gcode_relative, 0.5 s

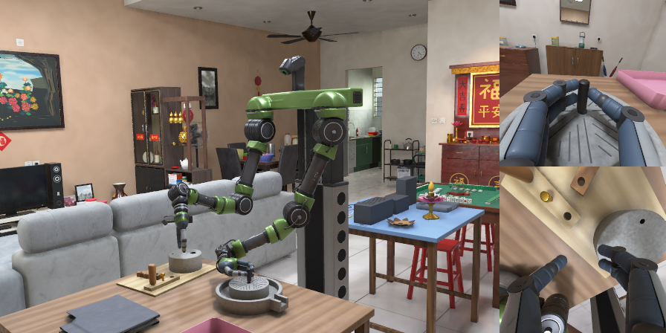R 581 -173 941, 0 0 -100, -42 -91 0, 45, tips 0 -32 146, 12 30 147, -12 30 147. L 534 203 912, -2 100 0, 100 2 0, 11, tips 0 15 145, 12 -13 147, -12 -13 147. Base. Camera 1550 1457 1502, -63 -76 -12, -77 64 -3

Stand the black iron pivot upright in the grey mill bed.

T2 G91 G1 X0.4 Y-0.2 Z-10.8 A0.0 B-0.2 C0.0 S0.0
